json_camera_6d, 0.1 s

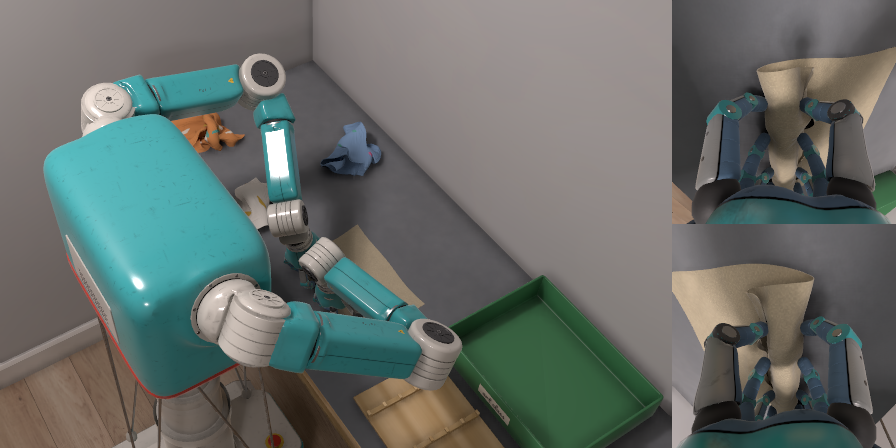R 17 176 1777, 20 50 84, -96 -9 28, 50, tips 0 -31 123, 32 0 123, 0 33 124, -32 0 123. L -47 99 1841, 22 51 83, 20 -86 48, 50, tips 0 31 123, 32 0 124, 0 -33 123, -32 0 123. Base. Camera 1484, 2 -65 -76
{"right": {"position": [0.017, 0.176, 1.777], "rotation": [-0.211, 0.863, -0.459, -0.957, -0.087, 0.277], "gripper": 0.050, "thumb": [0.000, -0.031, 0.123], "index": [0.032, 0.000, 0.123], "middle": [0.000, 0.033, 0.124], "ring": [-0.032, 0.000, 0.123]}, "left": {"position": [-0.047, 0.099, 1.841], "rotation": [-0.953, -0.061, 0.296, 0.203, -0.856, 0.476], "gripper": 0.050, "thumb": [0.000, 0.031, 0.123], "index": [0.032, 0.000, 0.124], "middle": [0.000, -0.033, 0.123], "ring": [-0.032, 0.000, 0.123]}, "base": [0.000, 0.000, 0.000]}

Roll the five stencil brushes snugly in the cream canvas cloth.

{"right": {"position": [0.018, 0.176, 1.777], "rotation": [-0.211, 0.863, -0.459, -0.957, -0.087, 0.276], "gripper": 0.032, "thumb": [0.000, -0.024, 0.123], "index": [0.024, 0.000, 0.122], "middle": [0.000, 0.023, 0.123], "ring": [-0.024, 0.000, 0.123]}, "left": {"position": [-0.047, 0.099, 1.841], "rotation": [-0.953, -0.059, 0.296, 0.203, -0.853, 0.480], "gripper": 0.031, "thumb": [0.000, 0.023, 0.122], "index": [0.022, 0.000, 0.122], "middle": [0.000, -0.023, 0.122], "ring": [-0.023, 0.000, 0.122]}, "base": [0.000, 0.000, 0.000]}
